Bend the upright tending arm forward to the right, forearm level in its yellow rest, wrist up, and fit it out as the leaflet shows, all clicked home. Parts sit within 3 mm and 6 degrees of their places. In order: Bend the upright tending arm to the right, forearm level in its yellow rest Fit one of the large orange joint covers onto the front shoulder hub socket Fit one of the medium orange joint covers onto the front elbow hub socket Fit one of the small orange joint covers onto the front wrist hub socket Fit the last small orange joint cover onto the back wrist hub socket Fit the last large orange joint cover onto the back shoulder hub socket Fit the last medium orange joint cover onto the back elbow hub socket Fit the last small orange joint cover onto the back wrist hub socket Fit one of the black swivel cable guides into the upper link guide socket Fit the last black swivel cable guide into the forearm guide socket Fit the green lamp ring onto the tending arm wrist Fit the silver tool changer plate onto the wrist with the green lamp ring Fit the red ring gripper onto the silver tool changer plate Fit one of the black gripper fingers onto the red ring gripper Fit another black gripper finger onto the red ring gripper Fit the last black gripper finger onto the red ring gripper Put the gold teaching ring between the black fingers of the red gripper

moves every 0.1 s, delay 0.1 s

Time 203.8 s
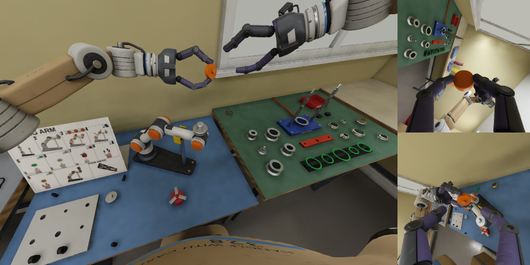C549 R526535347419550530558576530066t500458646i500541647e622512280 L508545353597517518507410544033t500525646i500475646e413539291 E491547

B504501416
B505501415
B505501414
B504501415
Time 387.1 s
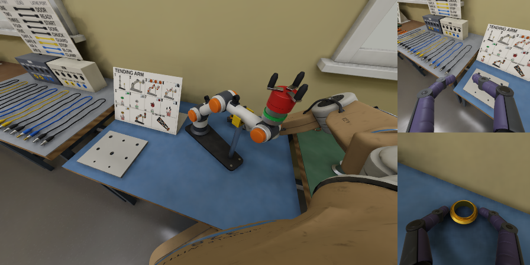C548 R557637407483547587598500520056t500464646i500536647e599561321 L370556304476552582596500528032t500525646i500476647e365540203 E474547

Rt500505500i500495500
Rt500501500i500499500
R500499499t500503499i500494499
R500498499t500507499i500489498
R500494499t500509498i500485497
R500489499t500509498
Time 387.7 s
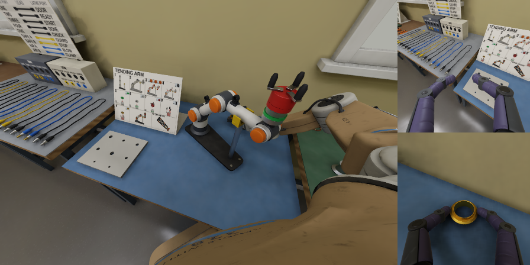C548 R556637407483547587598500520049t500467646i500533647e599561321 L370556304476552582596500528032t500525646i500476647e365540203 E474547

R500486499t500510498i500486497
R500484499t500509499i500489498
R500481498499500500500t500508499i500491498
R501476498i500494499
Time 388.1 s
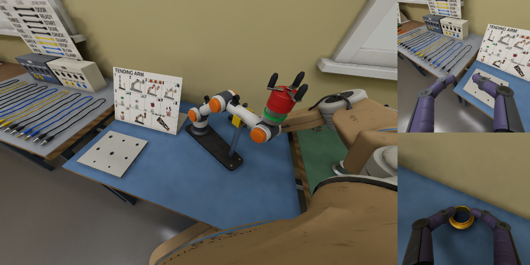C548 R556630406483547586598500520023t500479644i500518644e602557320 L370556304476552582596500528032t500525646i500476647e365540203 E474547

R500471496498499501500t500500502i500501503
R500465493497498503500t500500502i500502503
R500459487495495507500t500501502i500501503
R499455482495492510500t500503501i500497501
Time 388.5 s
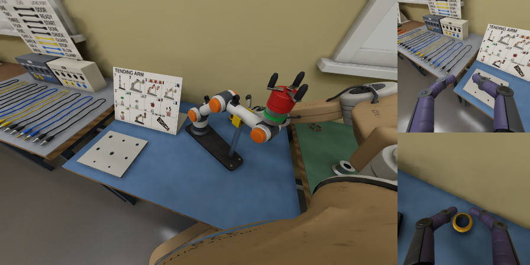C548 R556617403477550584597506523022t500480646i500518646e611549315 L370556304476552582596500528032t500525646i500476647e365540203 E474547

R500455480496490513500t500504500i500496500
R501459482499488514500t500505500i500495500
R503460484501487514500t500505500i500495500
R504459486503486514500t500505500i500495500
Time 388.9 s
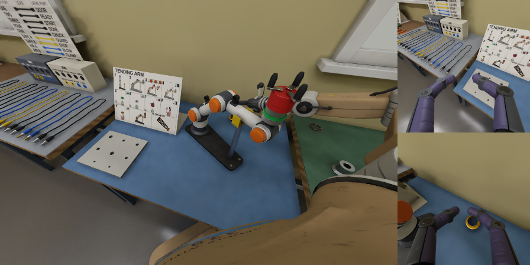C548 R556599396455546577590524537012t500485646i500514647e623544303 L370556304476551582596500528032t500525646i500476647e365540203 E474547

R505459487505485512500t500505500i500495500
R507459488507484510500t500505500i500495500
R507458488508483509500t500505500i500495500
R507457486508483508500t500505500i500495500e506501486
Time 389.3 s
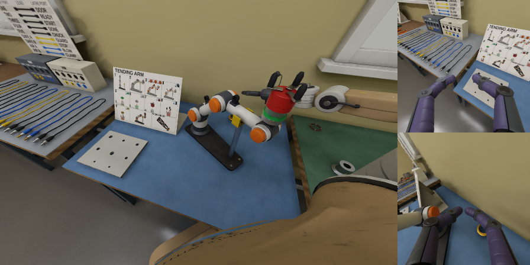C548 R558581391433531568574532558000t500491646i500508647e629543294 L370556304476552582596500528032t500525646i500476647e365540203 E474547

R507458485508483506500t500502499i500497499e504502489 L500499498
R506458484509483505500t500506497i500491496e503502493
R505458481509482504500t500509496i500486494e503499496
R504459479509482503500t500510496i500486494e501493498
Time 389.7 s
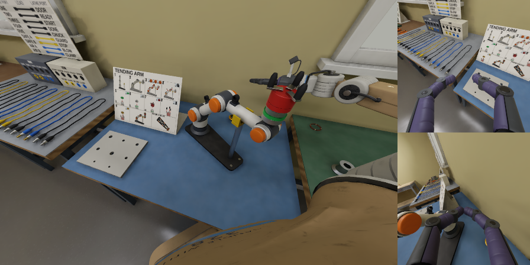C548 R560564383417518552555529578000t500494646i500506646e631543289 L370556304476552582596500528032t500525646i500476647e365540203 E474547

R503459476509482502500
R501460473508481501500
R499463470507481500500
R497464469507481499500
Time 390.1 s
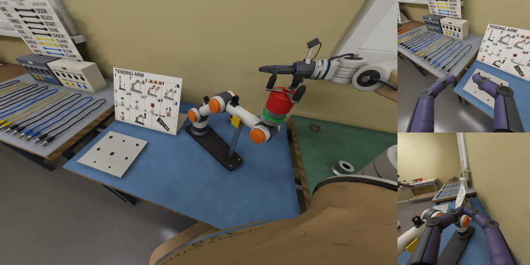C548 R560548372405512530532519593000t500494646i500506647e631538288 L370557304476552582596500528032t500525646i500476647e365540203 E474547

R496465466508481499500
R495468463507481498500
R494471461506481497500
R492473459506481496500
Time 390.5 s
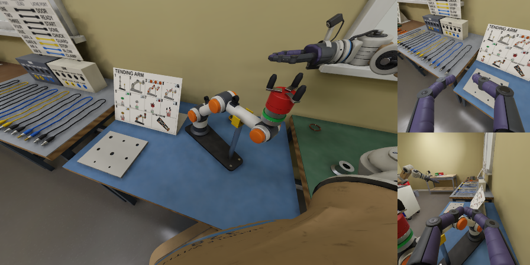C548 R558535356401514506507509599000t500494646i500506647e631531286 L370557304476552582596500528032t500525646i500476647e365540203 E474547

R491477459506482496500
R491482460505482495500
R492486461505482494500
R492489463505482494500
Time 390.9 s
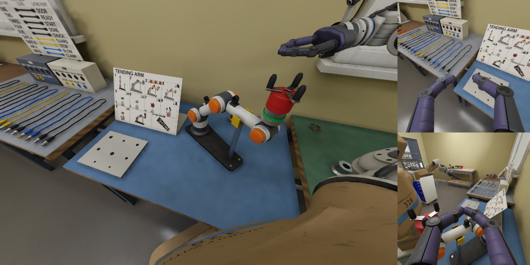C548 R555527339404522482481501598000t500494646i500506647e630524285 L370557304476552582596500528032t500525646i500476647e365540203 E474547

R493491465505482493500
R494494466504482492500
R495497471504483491500e489485510
R495499474504483491500e488487513
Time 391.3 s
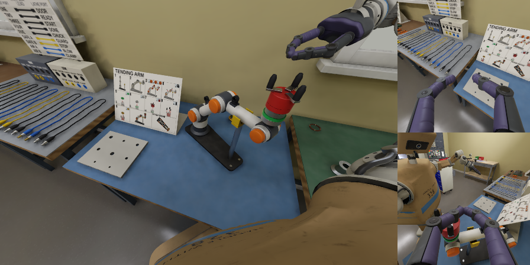C548 R552525325415535460457499590000t500494646i500506647e627516286 L370556304476551582596500528032t500525646i500476647e365540203 E474547

R496500478505485491500e488489515
R499501481505487491500e490488512
R499502488502491495500e494495508
hold
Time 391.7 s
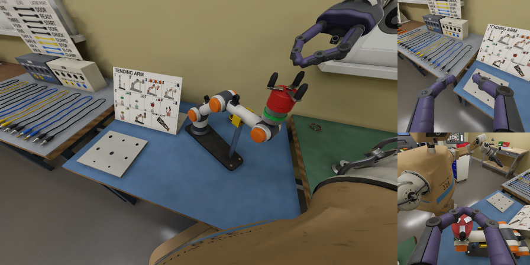C548 R552525318429547448441500581000t500494646i500506647e623511290 L370556304476552582596500528032t500525646i500476647e365539203 E474547

hold
hold
Rt500504497i500491495
Rt500488501i500509500
Rt500473501i500528501
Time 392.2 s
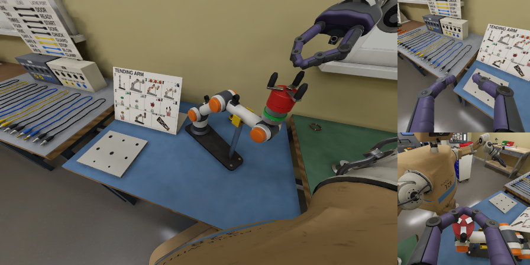C548 R552525318429547447440500580000t500493646i500506646e623511290 L370556304476552582596500528032t500525646i500476647e365539203 E474547

Rt500469501i500536501
Rt500474500i500531500
Rt500485499
hold
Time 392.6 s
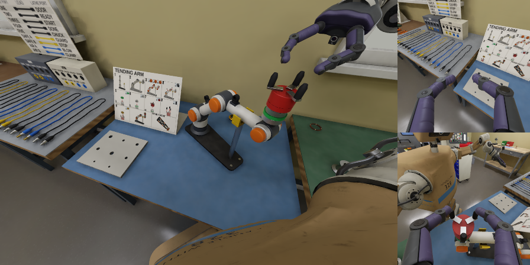C548 R552525318429547447441500580060t500461647i500538647e623511290 L370556304476552582596500528032t500525646i500476647e365539203 E474547

hold
hold
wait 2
R501498498
R502494501500502501500
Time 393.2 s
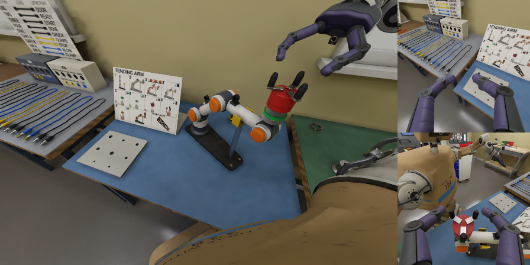C548 R552525318429547447441500580070t500457646i500543647e623512290 L370556304476552582596500528032t500525646i500476647e365539203 E474547

R503487507499504503500
R502485513497508505500
R500491518495512508500
R499497521495514510500
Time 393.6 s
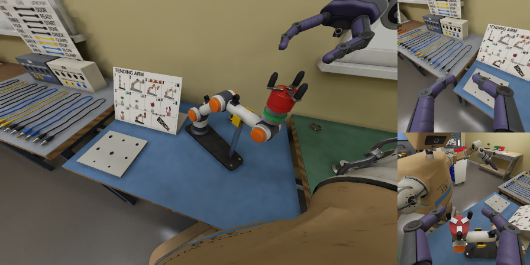C548 R552521323420539454450500587070t500457646i500543647e625516291 L370556304476552582596500528032t500525646i500476647e365540203 E474547

R498501523495515510500
R498505524494515510500
R499507527494516510500
R500509528494516509500
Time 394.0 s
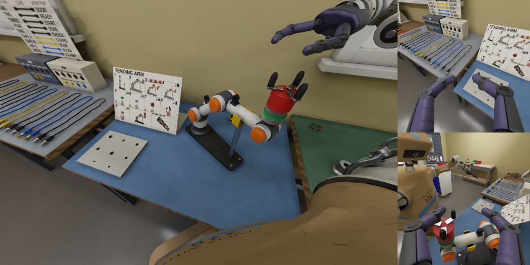C548 R551522335407523471470502596070t500457646i500543647e627521290 L370556304476552582596500528032t500525646i500476647e365540203 E474547

R500511528494516508500
R500514529493516507500
R501517531493516507500
R501521532493516507500
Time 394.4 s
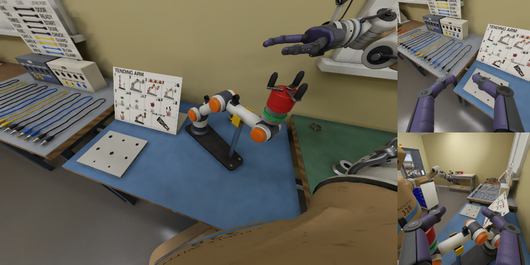C548 R551529349401510491492510599070t500457646i500543647e628524291 L370556304476552582596500528032t500525646i500476647e365540203 E474547

R501524533493517506500
R501527533492517504500
R500531533492517503500
R500535533492517502500
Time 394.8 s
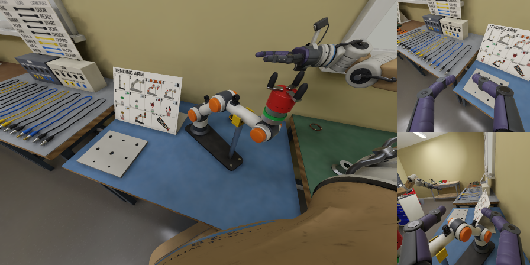C548 R551540365401503515515521597070t500457646i500543647e628529293 L370556304476552582596500528032t500525646i500476647e365540203 E474547

R499539532491517501500
R499540530491517500500
R498542528492516498500
R497543526492515496500
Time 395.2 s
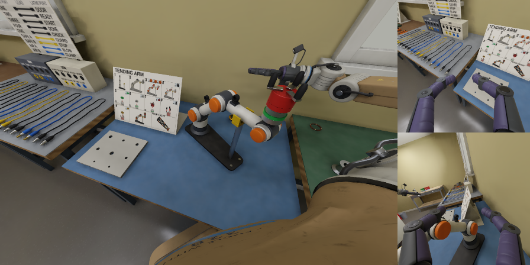C548 R551559379407506537537533587070t500457646i500543647e627537296 L370556304476552582596500528032t500525646i500476647e365539203 E474547

R497545523492514495500
R497546521492513494500
R497547519492513492500
R497546516493512491500
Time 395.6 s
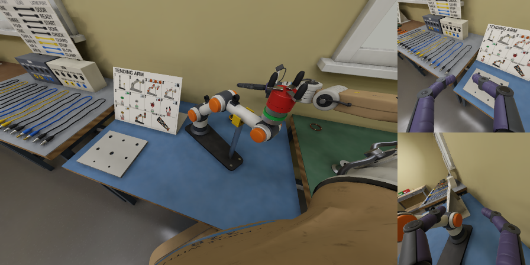C548 R550579390417518552555539574070t500457646i500543647e625548299 L370556304476552582596500528032t500525646i500476647e365539203 E474547

R497549514494512489500e490521510
R499549513494511487500e488512514
R500547512494510485500e487503516
R502545510495510484500e486499518
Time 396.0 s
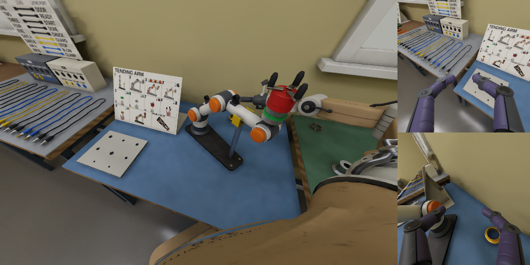C548 R550602397431537562572534561070t500457646i500543647e620554304 L370556304476552582596500528032t500525646i500476647e365540203 E474547

R505543508496510483500e485497519
R507538507498508483500e485496518
R510534506499507482500e484496518
R512528506499507482500e485495515
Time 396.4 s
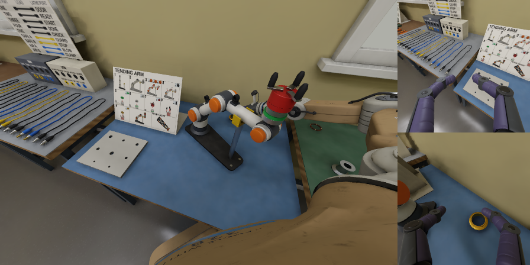C548 R553619401450554568585516550070t500457646i500543647e614553311 L370556304476552582596500528032t500525646i500476647e365539203 E474547

R513523505500506483500e484495516
R511515503500504487500e487496513
R505505501500502493500e494499505
Re497501502
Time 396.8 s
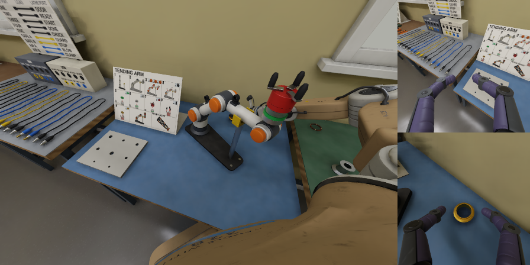C548 R558627403464561571589500545070t500457646i500543647e610551315 L370556304476552582596500528032t500525646i500476647e365540203 E474547

hold
hold
hold
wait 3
R497507502
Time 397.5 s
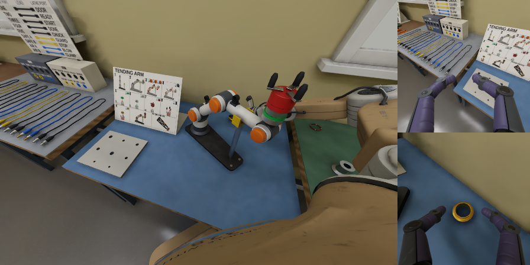C548 R558627403465562570589500545070t500457646i500543647e610551315 L370556304476552582596500528032t500525646i500476647e365540203 E474547

R494516504
R495519506
R496517505
R497513504
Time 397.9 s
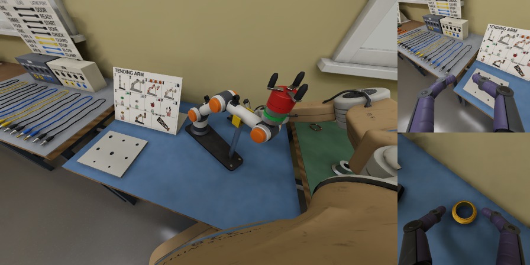C548 R555635405465562570589500545070t500457646i500543647e605556318 L370556304476552582596500528032t500525646i500476647e365540203 E474547

R499508502
R500504501
hold
hold
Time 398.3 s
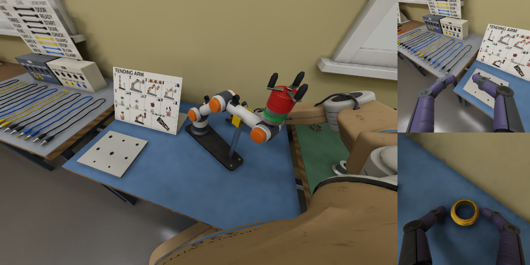C548 R555638406465562570589500545070t500457646i500543647e603558319 L370556304476552582596500528032t500525646i500476647e365540203 E474547

hold
hold
hold
R501498499
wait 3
Rt500505500i500495500
R501498498
Rt500505500i500495500
